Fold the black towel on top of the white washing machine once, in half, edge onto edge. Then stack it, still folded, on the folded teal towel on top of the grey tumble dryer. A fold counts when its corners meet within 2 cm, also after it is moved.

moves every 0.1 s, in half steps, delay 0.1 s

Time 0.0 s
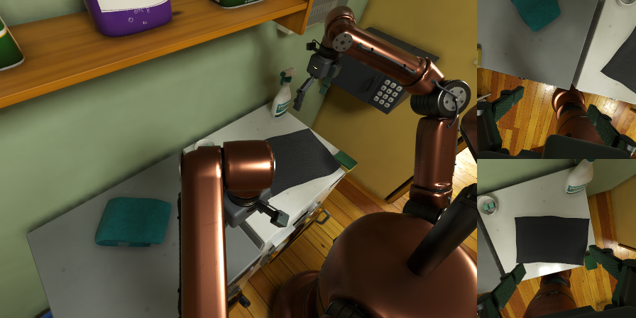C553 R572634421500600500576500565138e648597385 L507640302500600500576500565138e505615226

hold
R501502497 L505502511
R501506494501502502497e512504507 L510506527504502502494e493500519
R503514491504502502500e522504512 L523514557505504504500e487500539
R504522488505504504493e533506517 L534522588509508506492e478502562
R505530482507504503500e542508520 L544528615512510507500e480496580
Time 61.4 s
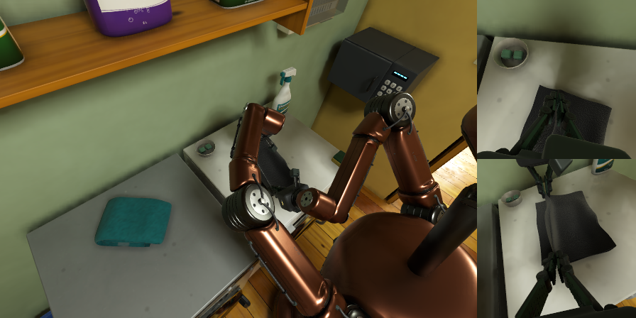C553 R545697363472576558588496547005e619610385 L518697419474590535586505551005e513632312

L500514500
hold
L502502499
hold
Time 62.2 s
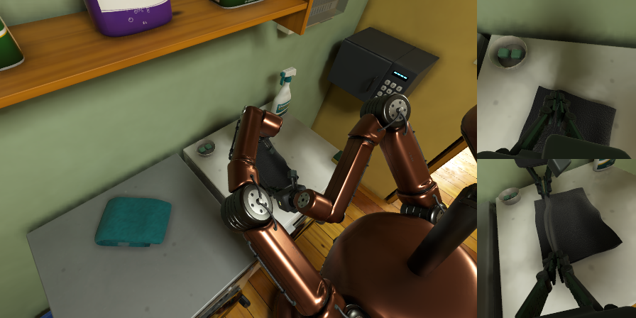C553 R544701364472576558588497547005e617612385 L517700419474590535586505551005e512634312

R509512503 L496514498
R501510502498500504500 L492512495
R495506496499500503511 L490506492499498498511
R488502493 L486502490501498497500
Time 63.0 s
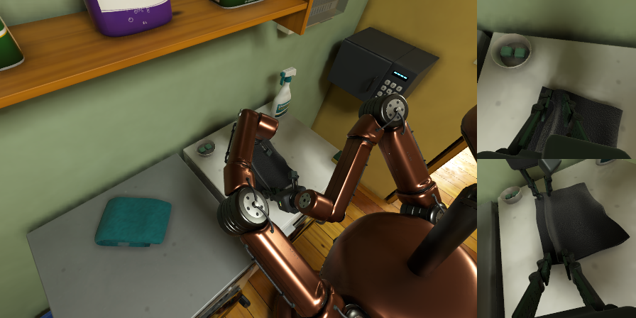C553 R543703363469577556588501548028e617614387 L514702417474590535585504552029e510635310

R484502494498500501519 L485502491502500499518
R483502492499500503500 L485504491
R486502493499500503517 L483504492500500500517
R490502495
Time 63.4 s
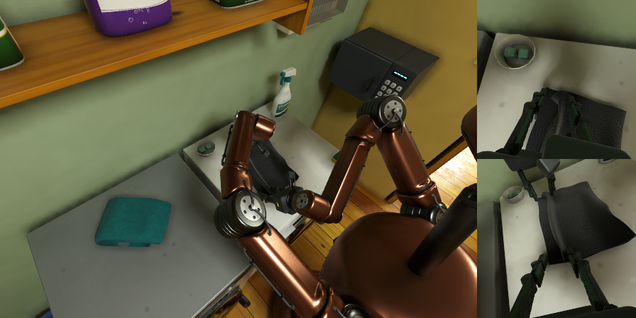C553 R541703362468577556588502547051e616615387 L512703416475590536585503552051e508635308

hold
R497502499498500501500 L497502499500500500500
R498498501
R498490501501500497500e503492493
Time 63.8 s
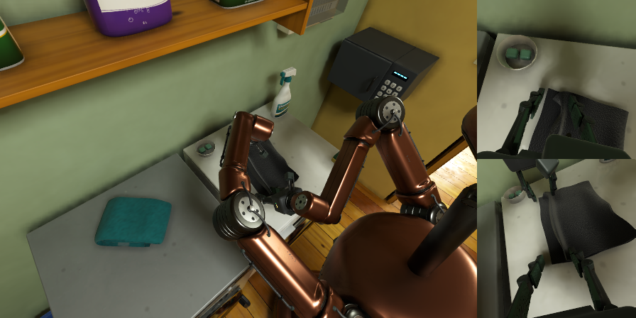C553 R540703362468577556588502547060e615615386 L510703416475590536586503552060e507635308

R495480503502500496500e504486488
R492480513505498492500
R485486522507496488500
R485500524508496487500
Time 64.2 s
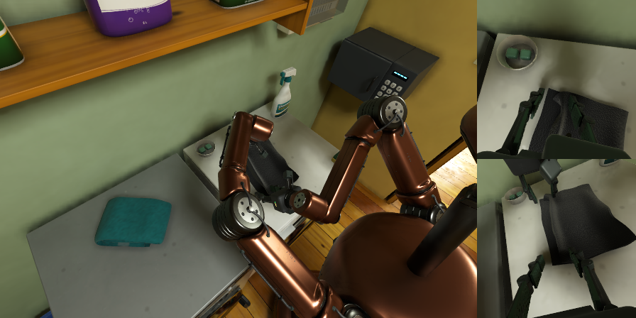C553 R539701362470577556588500548060e615614385 L510703415475590536586503552060e507635307

R488512518507496488500
R492514510506498491500
hold
hold
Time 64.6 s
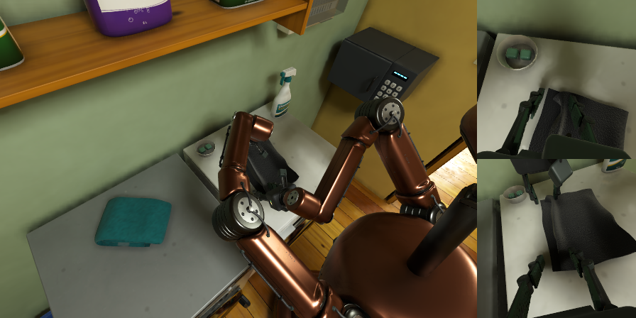C553 R537702365473577559587493549060e613614384 L510703415475590536586503552060e507635307

hold
hold
R507498503493500512500 L504500502
R514496507489502519489 L508500505500500500489
R518496510489502519500 L513498508
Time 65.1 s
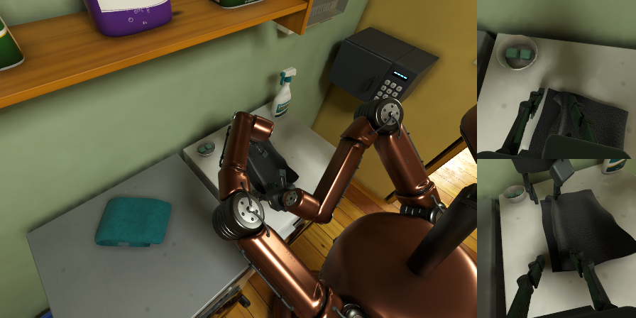C553 R537702365473576559587493549060e613615384 L510703415475590536586503552060e507635307

R521498510492500513478 L517498511498500501479
R517498508 L517498511
R517498508498500504480 L515500509499500503481
R517498508 L517500508
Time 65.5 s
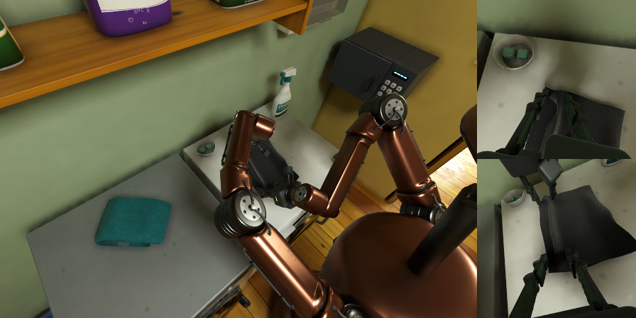C553 R540702367467577555587502549038e619615390 L512702417475590536586503552039e508635309

R517498508499500503484 L517500508499500503490
R517500508 L515500509498500501490
R514500507e513496506 L515500509
R510500505e509496503 L512500507500500500494
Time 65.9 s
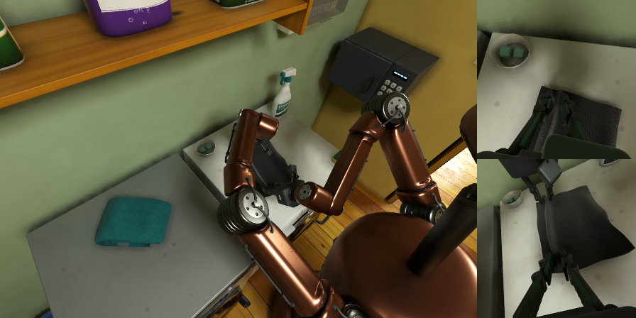C553 R542702368466576555587504549016e621615392 L515702418474590535586504552020e510635311

R507500503e507494500
hold
R502500499500500500492 L502500499500500500493
R500500500500500500492 L500500500500500500493
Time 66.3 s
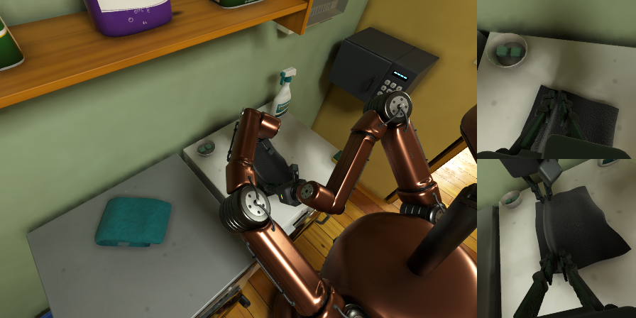C553 R543702369466576555587504549016e623614392 L516702419474590535586504552014e511635312

R500500500500500500493 L500498500500500500495
R500500500500500500495
hold
hold
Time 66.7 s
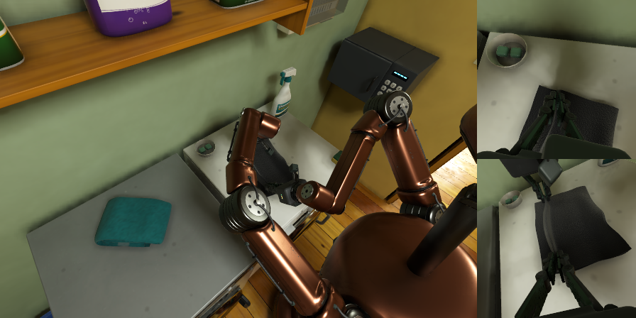C553 R543702369466576555587504549006e623614392 L516702419474590535586504552005e511635312

L502500499500500500490
hold
R502496499 L500498500
R503486501498500504500 L499488498498500504500
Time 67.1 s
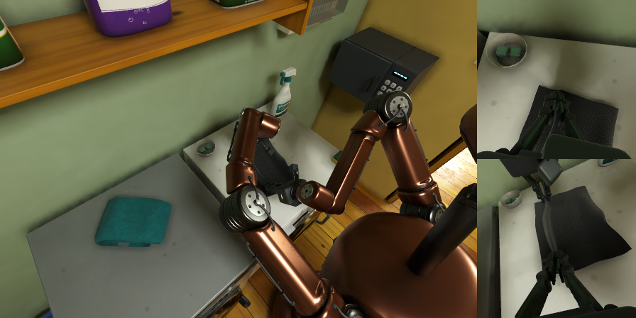C553 R543702369466576555587504549005e623614392 L516702419474590535586504552005e511635312

R504474502495500508500 L498474497495500508500
R507464503 L502464499
R507460503 L503460501
R499470498498500504500 L498470497498500504500
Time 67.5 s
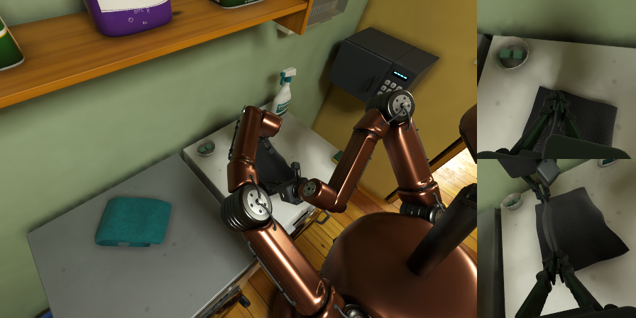C553 R544699369464576553587507549005e626614393 L516700419472590534586507551005e513634312

R491482494498502504515 L490480495498500504515
R483490492 L483490489498500504500
R481494489498500504528 L481496489498500504528
R478496488 L480498487
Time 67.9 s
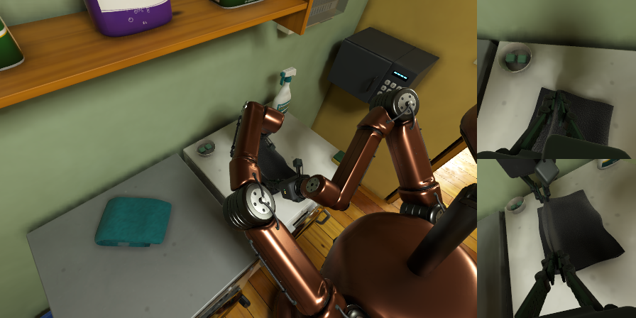C553 R543695369462576553587509549011e627613393 L515696418471590533585509551011e514632312

R478498488500500500532 L480498487498500501532
R479500490500500500500 L478500488500500500500
R480502492500500500528 L479500490500500500528
L486500493
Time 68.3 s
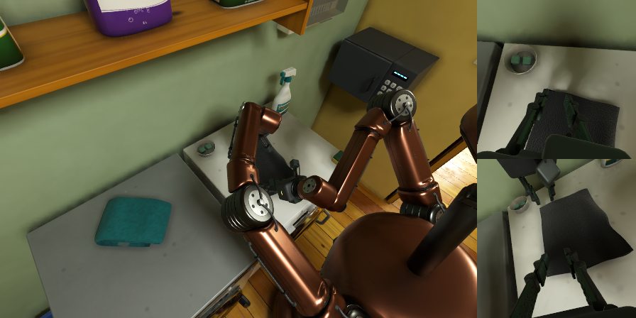C553 R540695367462576552587510549044e625613392 L512696416470590532585511551044e512632311

R492500495
hold
hold
hold
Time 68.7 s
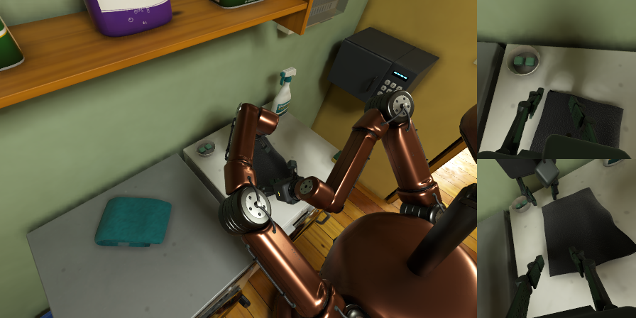C553 R538695366462576552587510549063e623613391 L510696416470590532585510551063e511632310

hold
R492508495506502491493e472494473 L495508492506500491493
R483518492513504480487 L491516487511500483487
R476526485517504472500 L486524483517498475500e446522447
R471532481518502469500 L485528484517498472500e443526446
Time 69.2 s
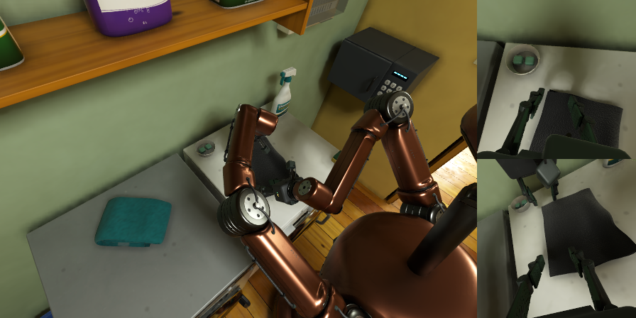C553 R537696366465576554587507548057e620613389 L510697415472590534586507551057e509633308

R478534485518502469500 L491530489517500472500
R487534492516500473500 L497526495515500476500
R496526498511500481500 L502520499
R506516501 L506512501506500491500
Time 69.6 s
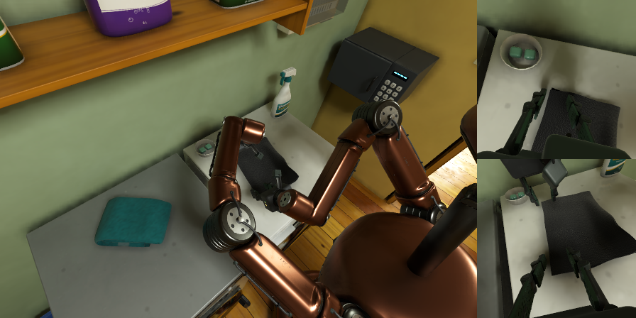C553 R533701364478576561588487547050e608614379 L508701413485590542585490552050e501637300

R510506505 L510504505
R516500506 L512502507500500500500
R514500507499500503500 L509504506496500505500
R517498508498500504500 L505506504492500510500
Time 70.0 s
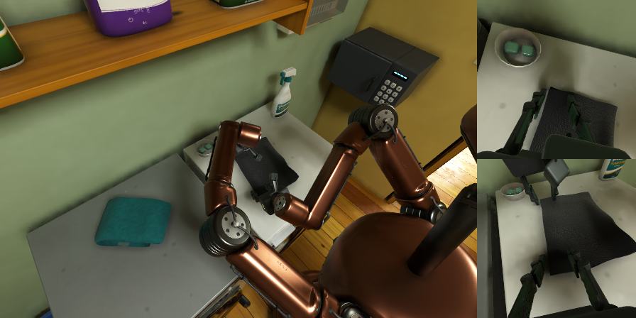C553 R534703364481575563587482546050e606615378 L509703414488589544585486551050e499639299

R518498510497500507500
R517498508495500508500
R513502506494500509500
R508506505494500509500 L502502499
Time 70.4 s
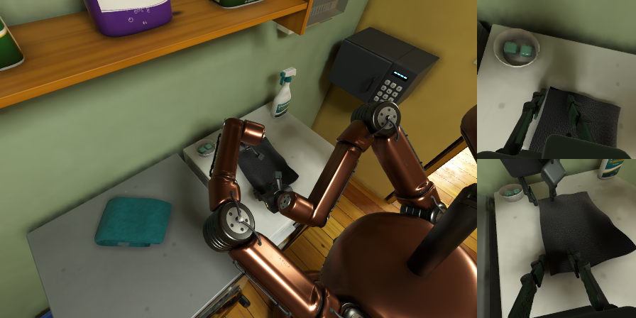C553 R537703366479575562587485547050e609615380 L509703414485590541585491552050e502638302

R504506502495500508500
hold
hold
hold
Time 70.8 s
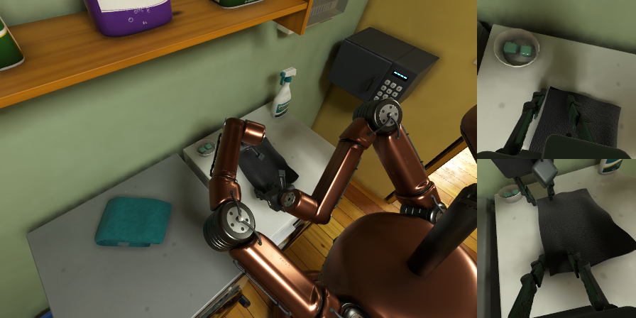C553 R538704366476576560588490547050e611615383 L510703414484590541585491552050e502638302

hold
R499498498503500491500
R499494498510500482500
R495490496513500472500
R494490494516500470495e459494445
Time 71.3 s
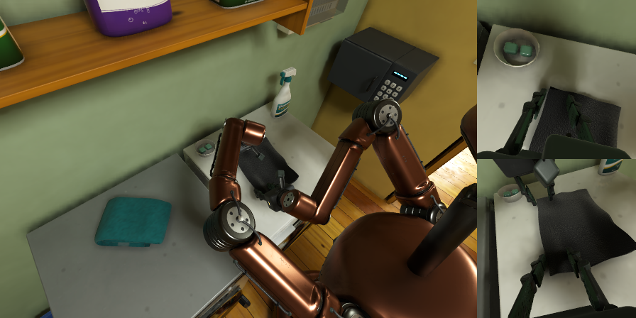C553 R538704366478576561587487547050e610615382 L510703414484590541585491552050e502638302

R491492494512500475500
R493494493509500485491
R496500498499500503500
R502504499492500517500
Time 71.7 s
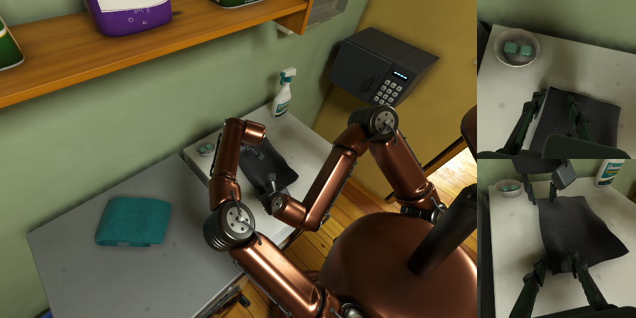C553 R536702365489574567584472545041e605615375 L510703414484590541585491552050e502638302

R504506502488500522500
R504504502489500519500
R504504502493500514500
R507502503495500510505
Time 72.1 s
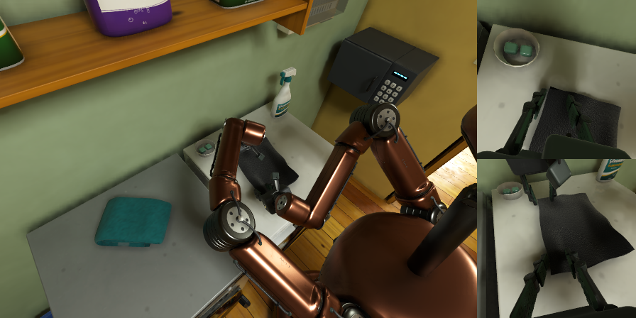C553 R536703365483575564586480546041e608614378 L510703414484590541585491552050e502638302

R508502505495500508500
R509502506497500507510
R508504505495500508500
R507504503495500508500
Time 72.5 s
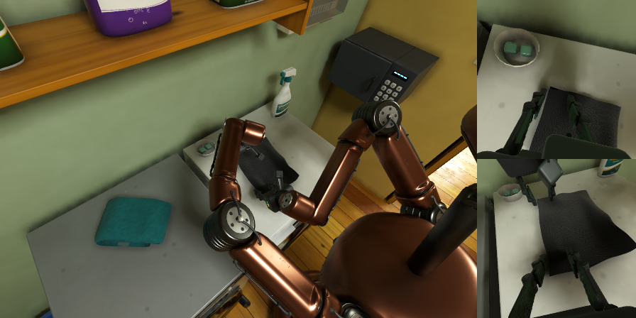C553 R537703366479576562587487547050e610614381 L510703414485590541585491552050e502638302

hold
R503502501
hold
hold
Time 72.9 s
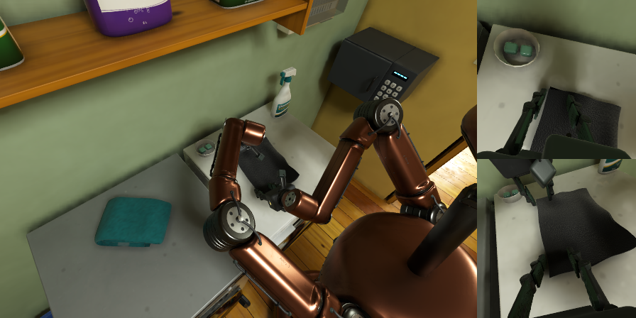C553 R538704366476576560588490547052e612615383 L510703414485590541585491552050e502638302

R504500502498500504500
R507498503496502505492
R510498505495502508500
R513498506495502510487
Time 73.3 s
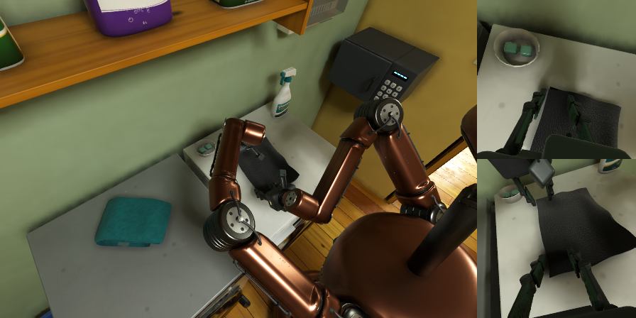C553 R538704367475576560588492547051e613615384 L510703414485590541585491552050e502638302

R512498504493500512500
R512498504493500512490
R510498505494500506490
R508500505500500500500
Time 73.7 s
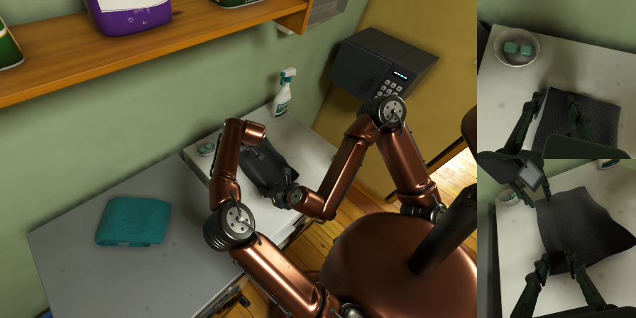C553 R540703367471576558588498547034e616614387 L510703414485590541585491552050e502638302

R501502502506500487497e486492478
R499504498514500477500
R500504500
R503502501507500488508
